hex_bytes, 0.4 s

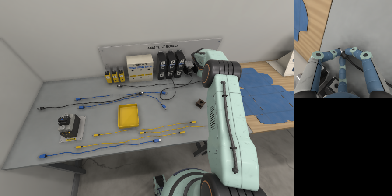R 448 665 644, 52 85 1, -85 52 -1, 15, tips 0 -15 144, 14 6 146, -15 6 146. Base. Head -8 54. Camera 1542, 0 81 59, 100 0 0

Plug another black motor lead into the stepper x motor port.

80783485B80A7FA7F5FFF80080080080781A7FA80580D7FC800800800800800
